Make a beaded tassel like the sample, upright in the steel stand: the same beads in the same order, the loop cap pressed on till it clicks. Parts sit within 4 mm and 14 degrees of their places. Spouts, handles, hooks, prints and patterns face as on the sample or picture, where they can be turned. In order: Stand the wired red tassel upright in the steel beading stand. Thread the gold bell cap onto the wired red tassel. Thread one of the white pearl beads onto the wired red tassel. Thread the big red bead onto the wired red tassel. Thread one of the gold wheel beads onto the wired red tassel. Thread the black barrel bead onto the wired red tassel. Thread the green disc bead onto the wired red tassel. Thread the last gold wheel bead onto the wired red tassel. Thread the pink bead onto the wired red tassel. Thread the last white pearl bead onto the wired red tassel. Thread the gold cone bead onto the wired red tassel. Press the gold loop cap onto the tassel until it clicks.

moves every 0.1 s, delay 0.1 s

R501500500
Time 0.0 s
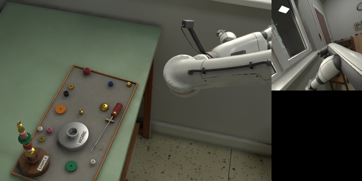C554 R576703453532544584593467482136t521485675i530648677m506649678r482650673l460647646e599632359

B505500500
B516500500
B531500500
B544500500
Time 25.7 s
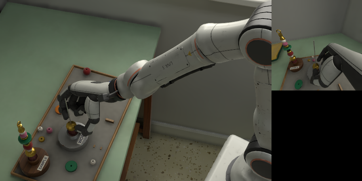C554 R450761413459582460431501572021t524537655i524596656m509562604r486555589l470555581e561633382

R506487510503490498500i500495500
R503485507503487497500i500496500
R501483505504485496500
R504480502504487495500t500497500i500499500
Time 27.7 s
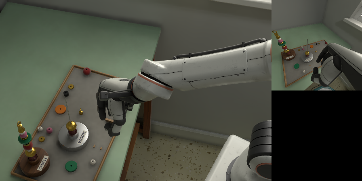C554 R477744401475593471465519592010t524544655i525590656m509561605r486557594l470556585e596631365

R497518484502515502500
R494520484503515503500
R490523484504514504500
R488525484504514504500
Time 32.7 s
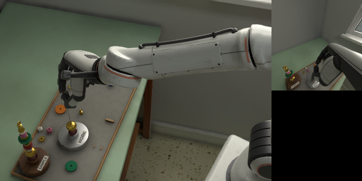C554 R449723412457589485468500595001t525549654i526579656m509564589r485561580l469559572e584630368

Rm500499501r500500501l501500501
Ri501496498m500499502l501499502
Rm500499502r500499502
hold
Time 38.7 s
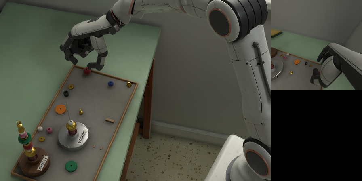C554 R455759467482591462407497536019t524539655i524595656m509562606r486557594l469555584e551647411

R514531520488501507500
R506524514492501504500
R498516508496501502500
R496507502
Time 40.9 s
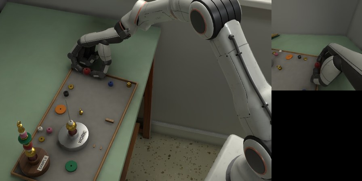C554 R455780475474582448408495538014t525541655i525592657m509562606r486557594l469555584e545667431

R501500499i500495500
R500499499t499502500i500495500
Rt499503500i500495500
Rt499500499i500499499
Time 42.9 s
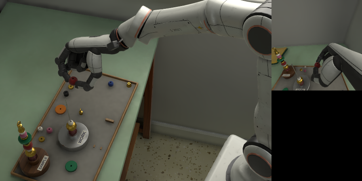C554 R450738432463582456418495558009t525544655i525585657m509564589r486561580l469559573e564634388

R497464459499505500500
R497467462499504500500
R498475469500503500500
R499483478500502500500
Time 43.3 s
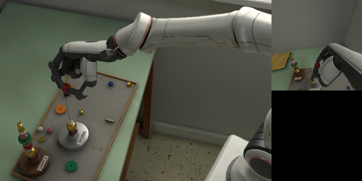C554 R449724416459582459424494564009t525544655i525585657m509564589r486561579l469559572e577630373

R500496488499501499500
R500506495
R500507498499500500500
Rt501505498i501494497
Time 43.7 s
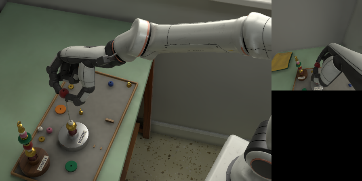C554 R448723411459582460425495566009t525544655i525585657m509564589r486561579l469559572e581630369

Rt501503498i501496498m500500501r499500500
Rm500500502r500499501l501500501
Rt500504499r500499502
Rm500500502l501499502
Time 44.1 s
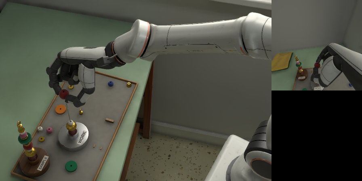C554 R448723411459582460425495566010t525543654i525585657m509564590r486560580l469559573e581630369

hold
hold
R501500501
hold
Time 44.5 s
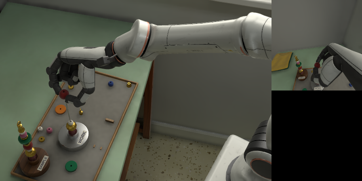C554 R448723411459582460425495566010t525543655i525585657m509564592r486560582l469558574e581630370

hold
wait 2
R500501500
R500504500
R501506500
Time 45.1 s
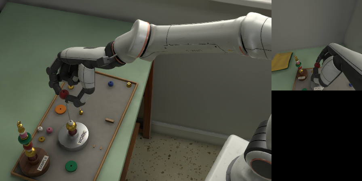C554 R448724411459582459425495566010t525543655i525585657m509564592r486560582l469558574e581630370

R501509500
R501513501
R501522500
R501530500
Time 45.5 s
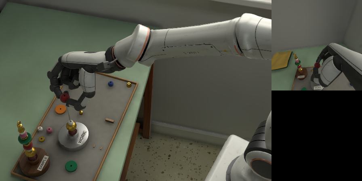C554 R448729411459582459425495566010t525543655i525585657m509564592r486560582l469558574e579630371

R501534500t501506498
R501536501i500495498m500500499r500500499l500501499
R501534501t501507498m500500498r500501498
R502531500t501508497i501493497l500501498
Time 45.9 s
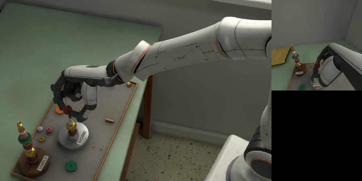C554 R448745411459582459425495565010t525544655i525585657m509564591r486560581l469559574e571631376

R501523500
R501514500t501506498i501494498
R501506500t500502499i500498499l500500501
R501501500t500499500i500501500r500500501
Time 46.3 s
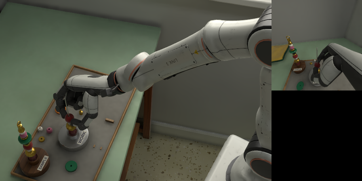C554 R448754411459582459425495566009t525544655i525586657m509564590r486561580l469559572e564632380

Rt500498500i500501500
Rt500498500i500502500
Rt500498500i500502500
Rt499495500i499507499m500499503r500499502l501499501
Rt499497500m500499508r500498506l500499502
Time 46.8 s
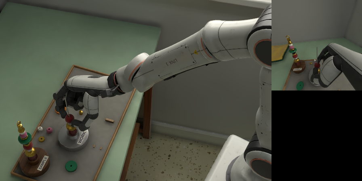C554 R448754411459582459425495566013t525541655i525588657m509564590r486561581l468559573e564633381

Rt499499500m500500508r499499506l501497505
R505498504i500501500m500500509r499500505l501499504
R509498510500501501500t500504500i500497500m500499509r500498508l502498509
R512501520498503503500t500505499i500498499m500499506r500498506l501499506
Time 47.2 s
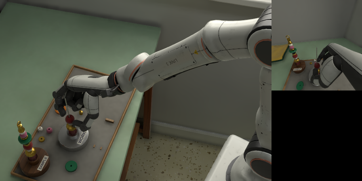C554 R449754412459582459425495566018t524539655i524594656m509563599r485559587l469557578e564632380

R513507527496506505500t500502500i500498500r500498504l501499505
R510516534495509507500t500500499i500498499l500500501
R506522538495512507500t500502499i500496499m500500497r500500497l500500497
R501524543497515506500t500500501i500499500m500500501r500500501l501500500
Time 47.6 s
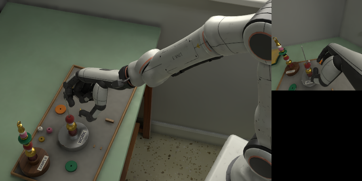C554 R453757423450577459431493572013t524542654i524592656m509562605r486557594l470556585e562634386

R495521544500515503500t500501500i500499500m500500501r500500501l501500500
R489519544503515499500t500499501i500501501l500500502
R484515542506515495500t500499500
R482512536507513492500
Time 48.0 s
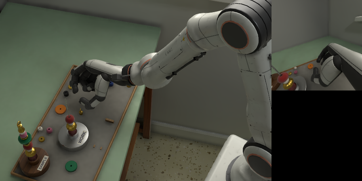C554 R450766442439573469447492585012t524543654i525590656m509561605r486557594l470556584e552640397

R482511530506510491500
R488510520504506494500
R493508511
R497504505
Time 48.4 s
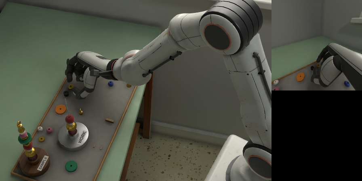C554 R444772456444581483459491591013t524542655i525591657m509561605r486557594l469556585e545644400

R499500501501501500500
hold
hold
R501499500
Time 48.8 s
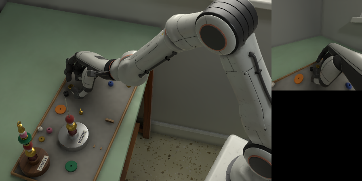C554 R443774458444581484460490591013t524542655i525591657m509561605r486557594l469556585e544645401

hold
R501499500
R500502503
R499505505
R498508507
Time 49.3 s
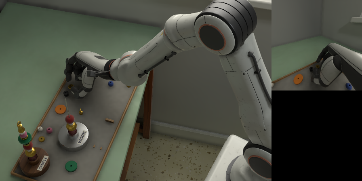C554 R443774458444581484460490591013t524542655i525591657m509561605r486557594l469556585e543645401

R497510507
R498510505
R500508502t500503500i500497500
R501504500t500506500i500495500
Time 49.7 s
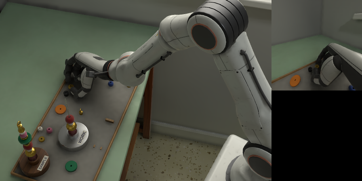C554 R441779461444582484460490591013t524542655i525591657m509561605r486557594l469556585e540649405

R501501500t500505500i500495500
Ri501495500
Rt499502500i501495500
Rt499502500i501495500
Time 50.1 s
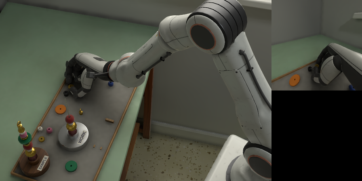C554 R441780461444581484460490591006t525546655i525585657m509561605r486557594l469556585e540649405

Rt499503500i500495500
Rt499504500i500495500
Rt499500500i500499500
R500499499t499503499i500497498m499500499r500500499l501500499
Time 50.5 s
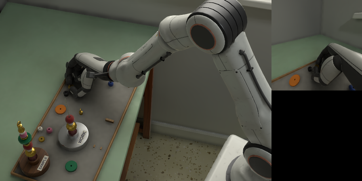C554 R441780461444581484460490591003t525547655i526581658m509561605r486557594l469556585e540649405

R500493499t499506497i501494496m500500496r500500496l501500496
R501485496t500506497m500500495
R503474487501497500500t501504498i501496498m500500495r500500496l501501496
R504467476500493500500i501497498m500500495r500500496l501501496
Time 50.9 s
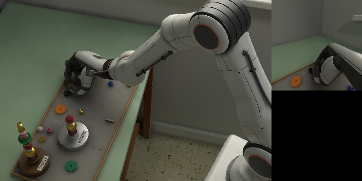C554 R441775460444581484459490591003t524547655i526580657m509562601r486557590l470556581e541648403

R504462470500492500500m500500496r500501496
R505460466500491500500t500505498i500496498m500500496r500501496l500501497
R506458464499490500500i500495498m500500496r500501496l500501497
R506458464499490500500t501506497i501494497m500500496r500501496l500501497
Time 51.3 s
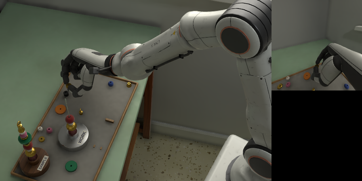C554 R443759446446582478449489585003t525547655i526581657m509562595r486557585l470557577e552638393

R505459464499490500500t501507497m500501496r500501497l500501497
R505460465499490500500t501508497i502493496m500501497r500501497
R505460465499490500500i501493496m500502498r499502498l500501498
R505461465499490500500t500509496i501492496m500501498
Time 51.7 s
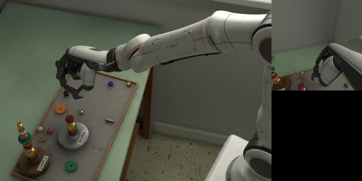C554 R446741431450582471438489578003t525547655i526581657m509563590r486558581l469559573e566632381

R505462466499490500500m500501499r499502499
R505462467499490500500
R505471473499492499500
R504481480499494499500
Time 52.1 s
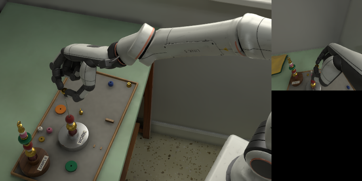C554 R448725416454582465428489569004t524547655i526581657m509564589r485560580l469559572e579630371

R502494488499496500500
R501504495
Rt501508497i501493497r500501499
R501502500t501505498i501495498
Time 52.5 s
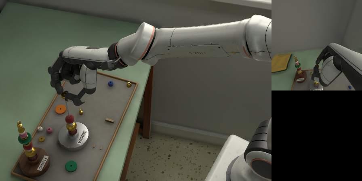C554 R449723411456582463425489566004t524547655i526581657m509564589r485560580l469559572e583630369

Rm500500501r500501500l501500501
Rm500499502r500500501
Rr500499502l501499502
Rm500499502
hold
R500500500
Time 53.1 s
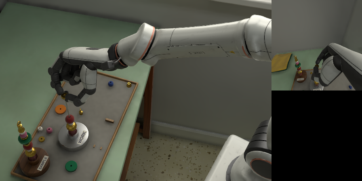C554 R449724411456582463425490566003t525547655i526581657m509563591r486560582l469558574e582630369

hold
R500502500
R501505500
R501508500
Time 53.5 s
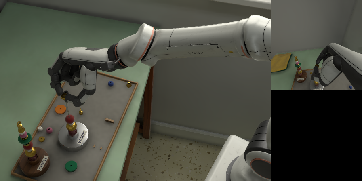C554 R448724411456582463425490566003t525547655i526581657m509563592r486560582l469558574e582630369

R501509500
R501514500
R501521500
R500527500
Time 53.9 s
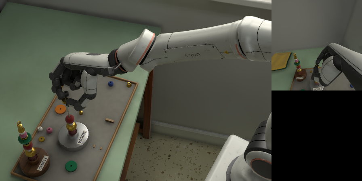C554 R449730411456582463425490566003t525547655i526581657m509563592r486560582l469558574e580630370

R500530500t501506498m500501500
R501529501t501507497i501494497m500501499r500501499l500501499
R502526501i501493497m500501498r500501498
R501519500t501508497i501492496
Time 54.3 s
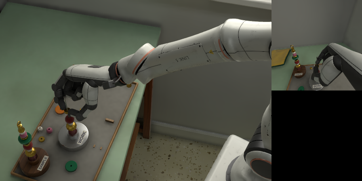C554 R448743411456582462425490565003t525547655i526581657m509564591r486560581l469559574e572631375

R501512500t501507497i501493497
R501506500t500503499i500498499r499500500
Rt500499500i500501500m500500501r500500501
Ri500502500
